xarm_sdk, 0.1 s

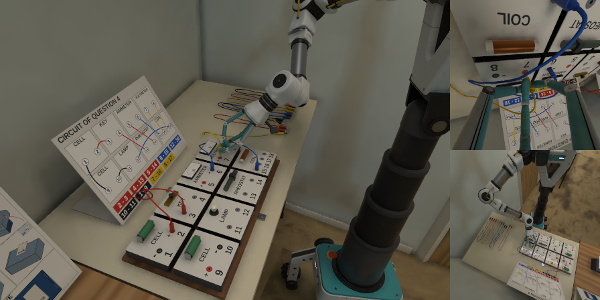R 554 -95 84, 67 17 -72, 43 70 57, 16, tips 0 2 197, 16 12 198, 18 -10 178. Base. Camera 444 753 711, 9 -79 -60, -99 -12 0
arm.set_servo_cartesian([554.2, -95.1, 83.6, 141.9, 23.6, 131.1])
arm.set_gripper_position(78)
arm.move_thumb(0.0, 2.1, 197.0)
arm.move_index(15.9, 12.5, 198.3)
arm.move_middle(18.3, -9.9, 178.2)
base.move(0.0, 0.0, 0.0)

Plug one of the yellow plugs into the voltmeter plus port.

arm.set_servo_cartesian([554.5, -94.9, 79.3, 141.6, 23.0, 131.1])
arm.set_gripper_position(3)
arm.move_thumb(0.0, 10.2, 193.6)
arm.move_index(0.4, 2.2, 191.9)
arm.move_middle(17.9, -10.4, 178.4)
base.move(0.1, 0.0, 0.0)
